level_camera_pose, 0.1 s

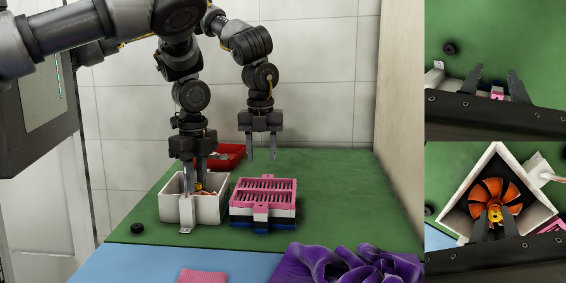R -53 354 924, 0 100 0, 71 0 70, 24. L 111 337 1055, 0 100 0, 98 0 -20, 46. Base. Camera 419, -1 27 96, 100 5 0
R487588481500600500571500570024 L528584514500600500598500480046 B500500500

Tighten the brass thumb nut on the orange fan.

R487588481500600500597500525000
